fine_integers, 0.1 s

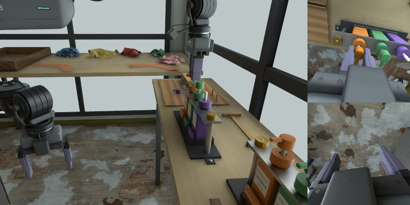R 391 24 751, 0 0 -100, 0 -100 0, 94. L 374 497 974, 0 0 -100, 95 -30 0, 24. Base. Camera 938 128 1163, -85 34 -40, 37 93 1
39148,2449,75065,-31412,-3,-5,9400,37362,49724,97406,-25312,-18534,10,2392,0,0,0

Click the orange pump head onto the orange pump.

39099,2378,75073,-31419,-12,4,9400,37322,49617,96924,-25308,-18535,33,1300,5,-4,0
